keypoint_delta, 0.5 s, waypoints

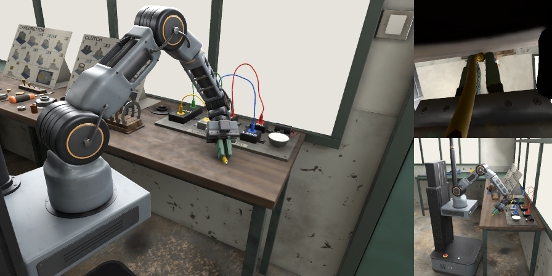R 82 402 740, 14 59 -80, 98 1 17, 11. Base. Camera 425, 3 43 90, 100 -7 0

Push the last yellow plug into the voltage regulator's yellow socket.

R501478495508516514485515510 B500500500
